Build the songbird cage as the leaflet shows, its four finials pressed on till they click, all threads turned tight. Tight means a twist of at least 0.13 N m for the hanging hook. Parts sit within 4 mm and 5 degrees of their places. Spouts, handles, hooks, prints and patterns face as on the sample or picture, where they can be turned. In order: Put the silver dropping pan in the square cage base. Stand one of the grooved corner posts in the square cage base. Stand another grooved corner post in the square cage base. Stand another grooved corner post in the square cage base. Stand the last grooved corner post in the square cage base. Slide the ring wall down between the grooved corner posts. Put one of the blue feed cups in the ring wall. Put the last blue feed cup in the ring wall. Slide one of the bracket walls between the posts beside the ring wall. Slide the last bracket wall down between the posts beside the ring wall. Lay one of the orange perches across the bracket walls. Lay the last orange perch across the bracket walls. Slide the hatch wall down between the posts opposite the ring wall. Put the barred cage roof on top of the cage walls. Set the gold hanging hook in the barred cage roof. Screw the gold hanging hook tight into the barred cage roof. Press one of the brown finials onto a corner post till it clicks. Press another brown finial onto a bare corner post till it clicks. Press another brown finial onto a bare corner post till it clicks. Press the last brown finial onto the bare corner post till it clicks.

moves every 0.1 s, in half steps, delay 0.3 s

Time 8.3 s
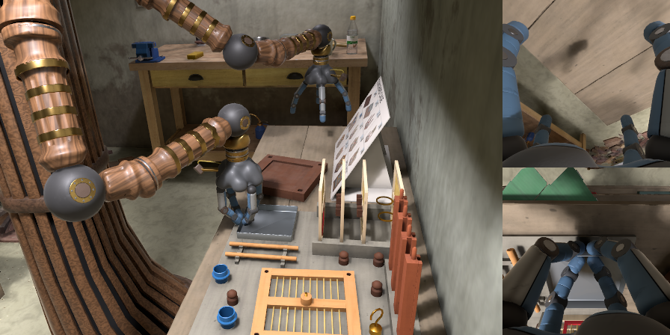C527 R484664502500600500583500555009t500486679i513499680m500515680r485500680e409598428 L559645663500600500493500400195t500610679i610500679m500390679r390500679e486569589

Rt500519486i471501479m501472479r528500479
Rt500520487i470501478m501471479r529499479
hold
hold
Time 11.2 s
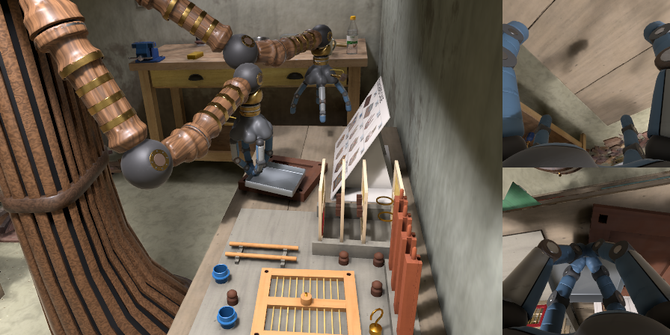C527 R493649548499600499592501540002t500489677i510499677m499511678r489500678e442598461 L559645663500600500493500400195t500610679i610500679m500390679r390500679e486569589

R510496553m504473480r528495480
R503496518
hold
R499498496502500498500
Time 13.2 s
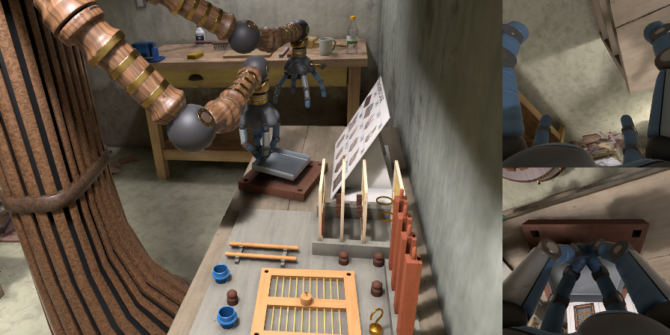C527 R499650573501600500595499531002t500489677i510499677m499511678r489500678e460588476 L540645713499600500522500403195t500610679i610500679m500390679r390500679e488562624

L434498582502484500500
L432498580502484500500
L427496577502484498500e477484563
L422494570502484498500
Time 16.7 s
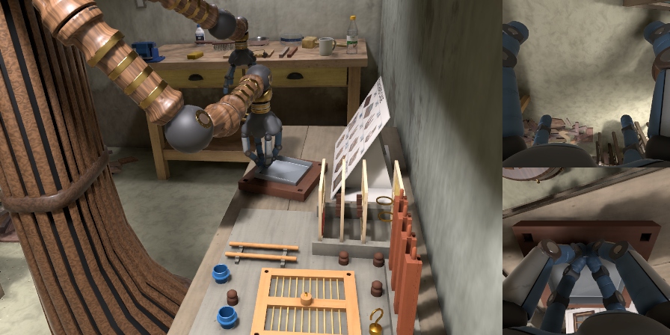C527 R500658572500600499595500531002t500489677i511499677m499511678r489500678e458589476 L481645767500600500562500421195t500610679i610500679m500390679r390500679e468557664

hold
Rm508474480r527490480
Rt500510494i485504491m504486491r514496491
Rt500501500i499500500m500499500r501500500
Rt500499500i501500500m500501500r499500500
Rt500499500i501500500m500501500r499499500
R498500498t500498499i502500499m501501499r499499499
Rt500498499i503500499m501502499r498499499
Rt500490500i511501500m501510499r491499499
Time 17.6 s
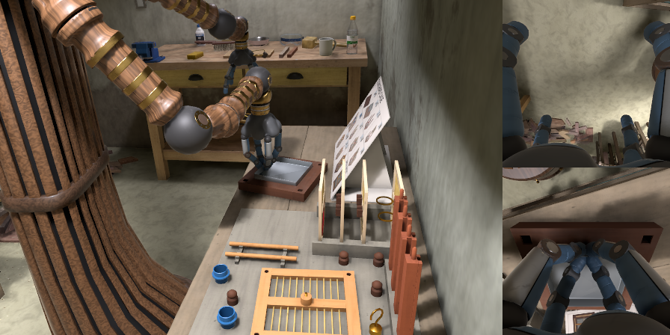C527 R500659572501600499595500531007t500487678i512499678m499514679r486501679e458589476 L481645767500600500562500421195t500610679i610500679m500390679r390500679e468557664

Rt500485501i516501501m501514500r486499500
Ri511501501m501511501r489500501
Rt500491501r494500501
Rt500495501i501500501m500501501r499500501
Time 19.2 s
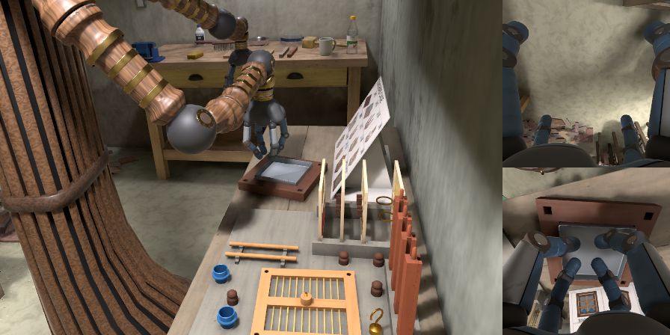C527 R505642560501600500592499539033t500474679i531500681m500526679r474500679e461586466 L481645767500600500562500421195t500610679i610500679m500390679r390500679e468557664

R538454409498482502500i499500500e519466437
R536454410498482502500e529448427
R538452411500482500500e539426417
R538452409500482500500e535422418
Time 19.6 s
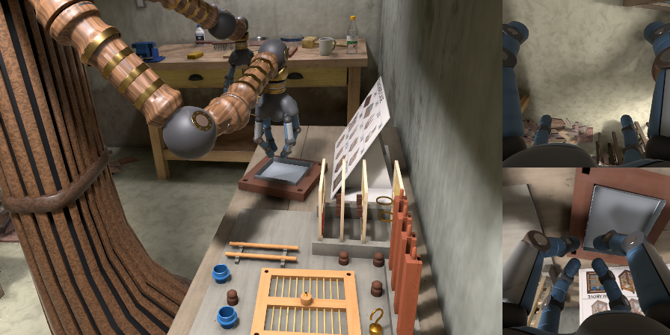C527 R515631539500600500585500552033t500473679i527500679m500526679r473500679e463581451 L481645767500600500562500421195t500610679i610500679m500390679r390500679e468557664

R538452409498482502500e520438431
R538456409498482502500e506456444
R538462409500482502500e498464447
R539470405500482500500e494464446
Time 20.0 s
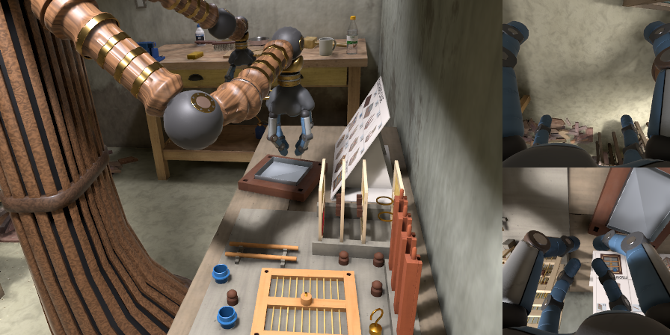C527 R523622522501600500578500562033t500473679i527500679m500526679r473500679e469566433 L482645767500600500562500421195t500610679i610500679m500390679r390500679e468557664

R541476403500482500500e492464449
R539480403500480500500e491466453
R541480403500480500500e492466457
R541480403498482500500e493466461
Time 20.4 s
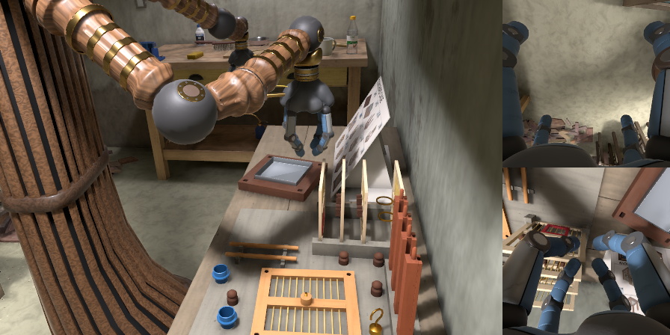C527 R533615499500600500567500574033t500473679i527500679m500526679r473500679e467559420 L481645767500600500562500421195t500610679i610500679m500390679r390500679e467557665

R539480405498482500500e493466465
R539482405500480500500e494466467
R539482403500480500500e494464469
R540480401500482500500e497464472
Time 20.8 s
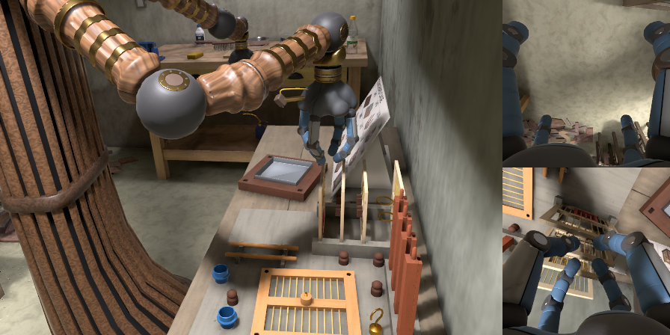C527 R542611478500600500555500583033t500473679i527500679m500526679r473500679e464552411 L481645767500600500562500421195t500610679i610500679m500390679r390500679e467557665

R541480403500482498500e498466476
R539482403500480498500e500466480
R539482403500480498500e503466483
R539482403500482500500e508466488
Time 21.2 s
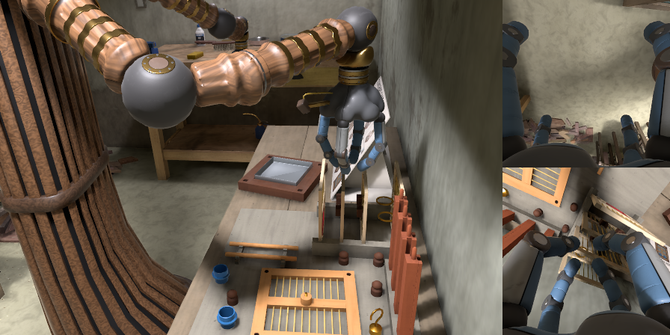C527 R551607457500600500542500591033t500473679i527500679m500526679r473500679e462544403 L481645767500600500562500421195t500610679i610500679m500390679r390500679e467557665

R541480403498482500500e509466492
R538482407500482498500e513468495
R535484414500482498500
R526494432500486498500
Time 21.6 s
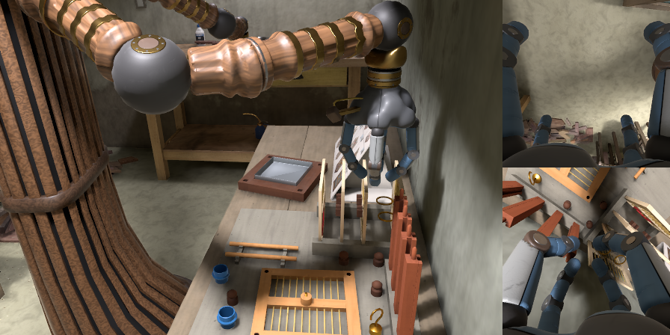C527 R559604439499600500530500595033t500473679i527500679m500526679r473500679e462537400 L481645767500600500562500421195t500610679i610500679m500390679r390500679e467557665

R515512461498492498500
R505520483
R499512494
R498502498500500498500
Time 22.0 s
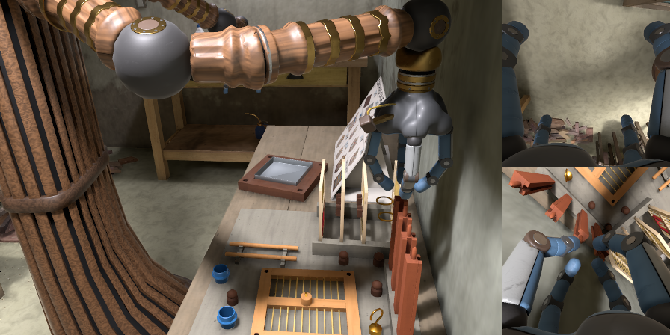C527 R566604424499600500520500598033t500473679i527500679m500526679r473500679e464533399 L481645767500600500562500421195t500610679i610500679m500390679r390500679e467557665

hold
hold
R497516496
R497534496
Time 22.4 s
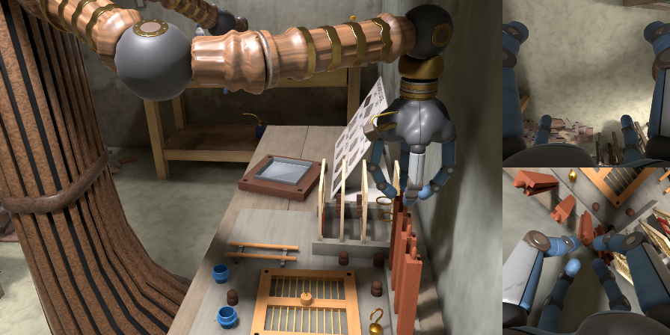C527 R566605424500600500520500598033t500473679i527500679m500526679r473500679e464534400 L481645767500600500562500421195t500610679i610500679m500390679r390500679e467557665

R496546499
R498548498
R498544498e507514513
R498532498
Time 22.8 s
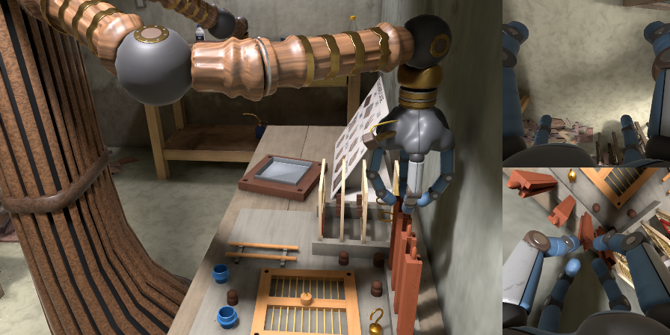C527 R566611424500600500520500598033t500473679i527500679m500526679r473500679e463537401 L481645767500600500562500421195t500610679i610500679m500390679r390500679e467557665

R496516499
R496504499
hold
hold
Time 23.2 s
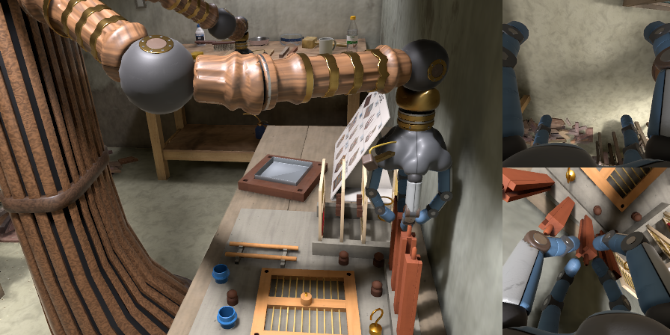C527 R566619424500600500520500598033t500473679i527500679m500526679r473500679e463539402 L481645767500600500562500421195t500610679i610500679m500390679r390500679e467557665

hold
Rt500503500i497500500m500498500r503500500
Rt500505500i495500500m500496500r505500500
Rt500505500i495500500m500495500r505500500
Rt500505500i495500500m500495500r505500500
Rt500505500i495500500m500495500r505500500
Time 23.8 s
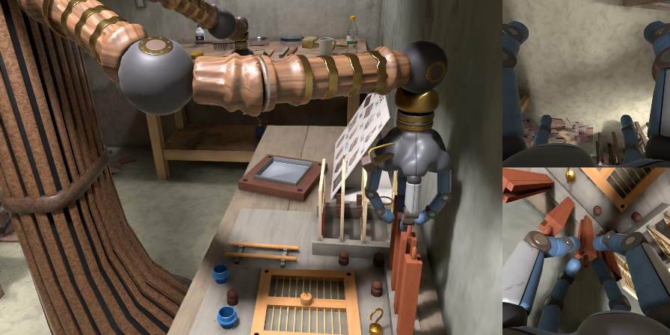C527 R566619424500600500520500598027t500477679i524500679m500524679r476500679e463539402 L481645767500600500562500421195t500610679i610500679m500390679r390500679e467557665

Rt500505500i494500500m500495500r506500500
Rt500501499i498500499m500499499r502500499
Rt500512492i482500489m500482489r518500489
Rt500524484i466500476m500466476r534500476
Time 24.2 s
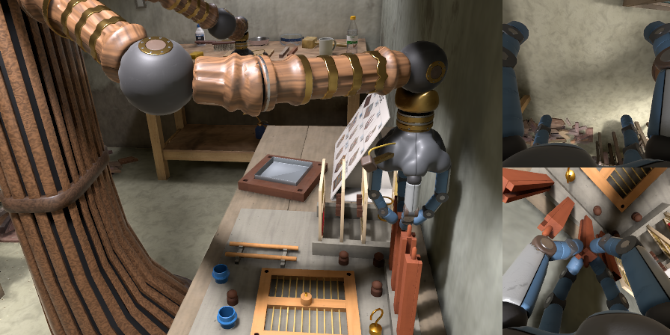C527 R566619424500600500520500598020t500481680i520500680m500521680r480500680e463539402 L481645767500600500562500421195t500610679i610500679m500390679r390500679e467557665

Rt500531478i457500465m500457466r543500465
Rr542500466
Rr541500467
Rt500529480i458499467
hold
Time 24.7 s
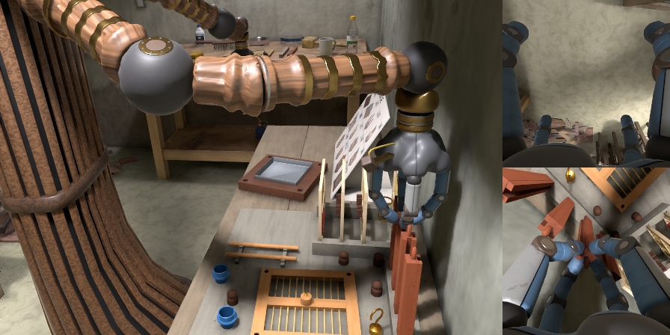C527 R566619424500600500520500598016t500483678i518501678m500519678r482500678e463539402 L481645767500600500562500421195t500610679i610500679m500390679r390500679e467557665

R498494498
R498478498
R496460499
R490442502500502500500
R477434506500506500500
R443454521500514500500e470494471
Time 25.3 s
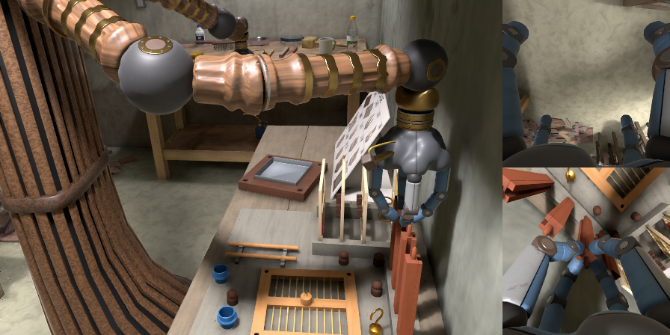C527 R566616424500600500520500598016t500483678i518500678m500519678r482500678e463538401 L481645767500600500562500421195t500610679i610500679m500390679r390500679e467557665

R413482535500524500500
R400498543502528502500
R402500551502530502500
R408500560500532502500e457538490
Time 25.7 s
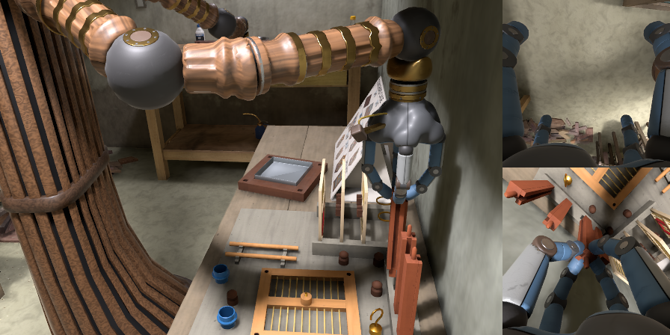C527 R555605428501600499530501595016t500483678i518500678m500519678r483500678e455537394 L482645767500600500562500421195t500610679i610500679m500390679r390500679e467557665

R413500569500534502500e469534498
R423500578502536502500e484518499
R430500584503536504500e498504502
R442500590503536504500e515506514
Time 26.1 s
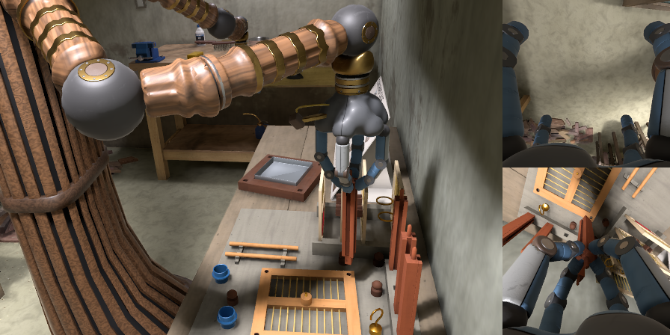C527 R535605441501600499552500585016t500483678i518500678m500519678r483500678e444546390 L481645767500600500562500421195t500610679i610500679m500390679r390500679e467557665

R451500599502538502500e532494516
R463502605502538502500e544498526
R475500604502536502500e558494538
R483500607502536502500e568490546
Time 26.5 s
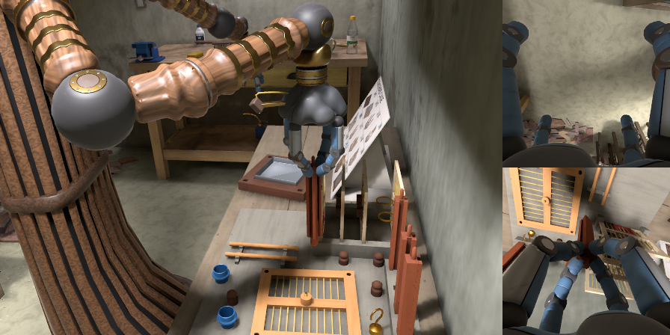C527 R524604458501600500571500570016t500483678i518500678m500519678r483500678e445547392 L481645767500600500562500421195t500610679i610500679m500390679r390500679e467557665

R492498607502536502500e568500556
R500498608502534500500e566516571
R508498606502532500500e571502572
R514498605502532500500e576480571
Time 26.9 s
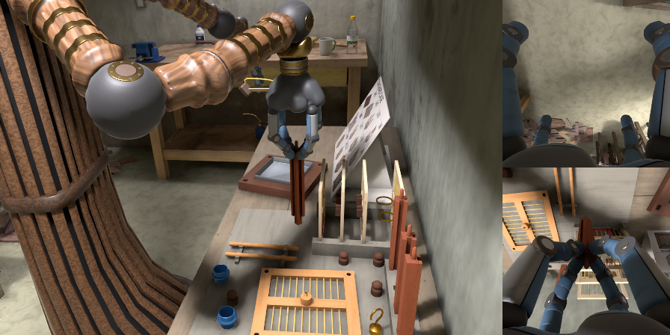C527 R519605482500600500588500548016t500483678i518500678m500519678r483500678e458546401 L481645767500600500562500421195t500610679i610500679m500390679r390500679e467557665

R520498604500532500500e572486578
R524498603502530500500e561504588
R525500603502530500500e554508592
R527498601502530498500e548506595
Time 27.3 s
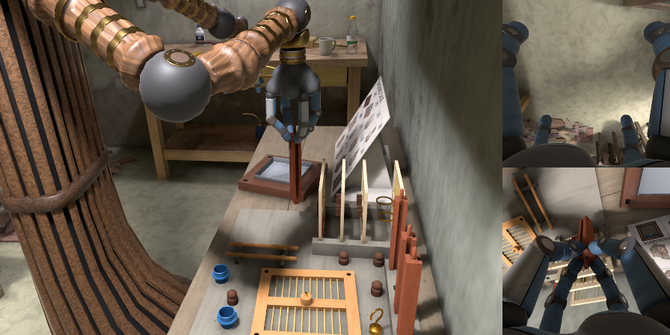C527 R522604506500600499597500524016t500483678i518500678m500519678r483500678e474544417 L481645767500600500562500421195t500610679i610500679m500390679r390500679e468557665

R529498600502530498500e545502597
R531498600502530498500e541500600
R535498599502530498500e537496601
R539498599502530498500e534490604
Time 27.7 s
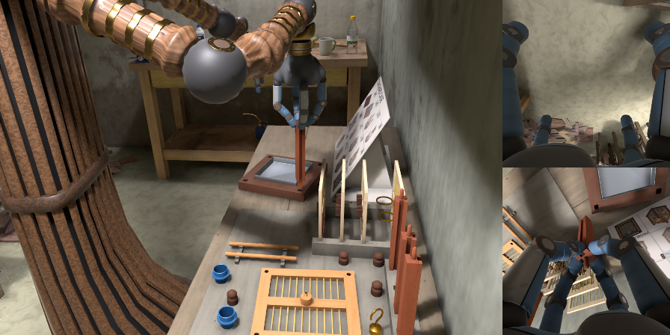C527 R529605531499600499600501498016t500483678i518500678m500519678r483500678e485546438 L481645767500600500562500421195t500610679i610500679m500390679r390500679e468557664

R542496596502528498500e530486604
R544496595501528496500e524484607
R544498593501528496500e520478608
R540504584502526498500
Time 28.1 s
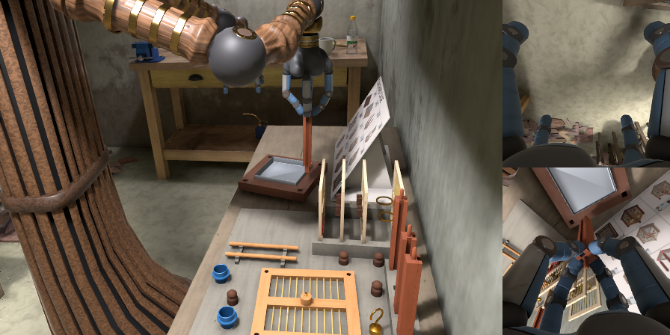C527 R536605551499600499598501478016t500483678i518500678m500519678r483500678e492544460 L481645767500600500562500421195t500610679i610500679m500390679r390500679e468558664

R533512569502522498500
R519524537501512496500
R508530509
R501520494
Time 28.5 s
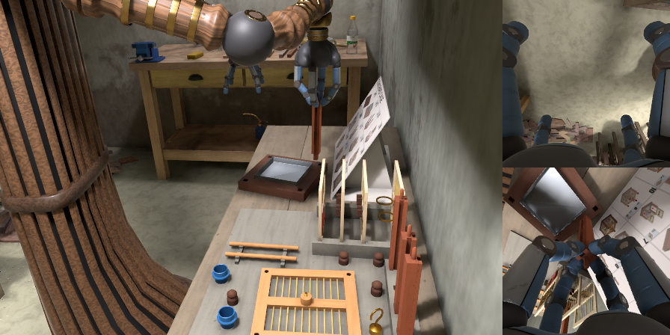C527 R546606573498600499590501457016t500483678i518500678m500519678r483500678e495540482 L481645767500600500562500421195t500610679i610500679m500390679r390500679e468558664

R499506492
Rt500528480i458500466m501458466r541501467
hold
hold
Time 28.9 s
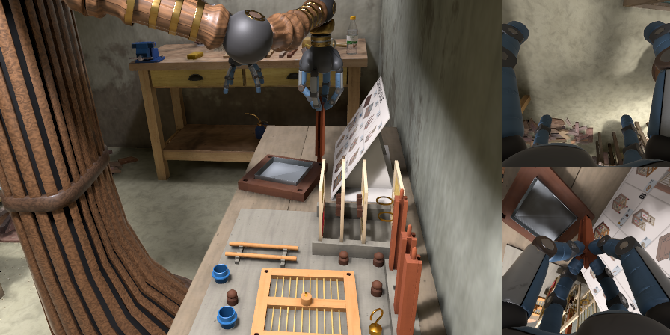C527 R547611574500600500590500456016t500483678i518500678m500519678r483500678e494542483 L482645766500600500562500421195t500610679i610500679m500390679r390500679e468558664

R498502498502502500500
R498506498
R497508496502500498500
R497508496
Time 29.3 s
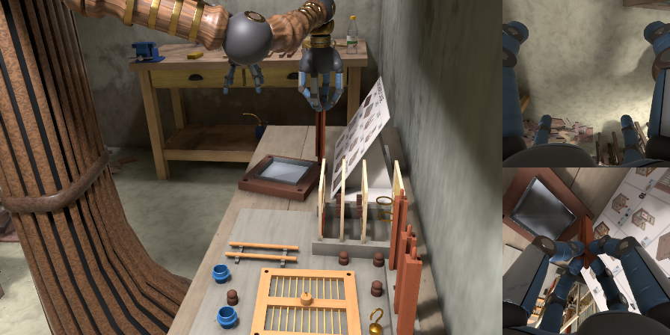C527 R547611574500600500590500456016t500483677i518500678m500519678r483500678e494542483 L481645767500600500562500421195t500610679i610500679m500390679r390500679e468558664

R497508496
R498508498
R498508498
R498510498
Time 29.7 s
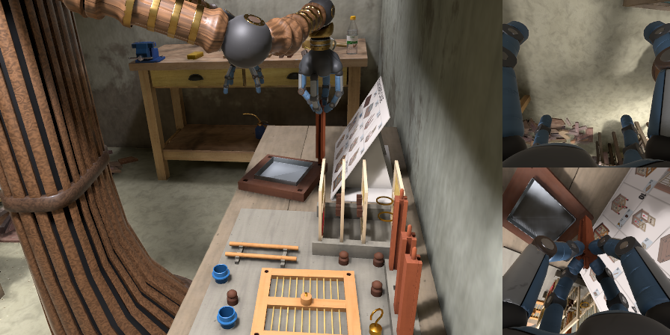C527 R547614574501600501590499455016t500483677i518500678m500519678r483500678e493544483 L481645767500600500562500421195t500610679i610500679m500390679r390500679e468558664

R497516496e500500510
R495518497e500500510
R497520496
R497524496
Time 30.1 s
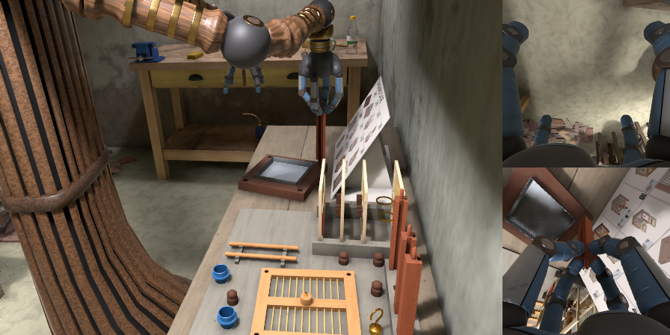C527 R547615574501600501590499456015t500483677i518500678m500519678r483501677e493544483 L481645767500600500562500421195t500610679i610500679m500390679r390500679e468557664

R495528497t500529480i458500467m500458468r541499468
R495530497
R495532497
R498498498 L500498498
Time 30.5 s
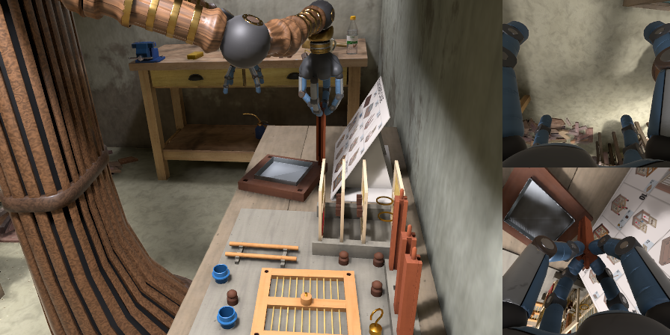C527 R548616574502600501590499455015t500484677i518500678m500519677r483501677e493544483 L481645767500600500562500421195t500610679i610500679m500390679r390500679e468557664

R495496497
hold
hold
hold
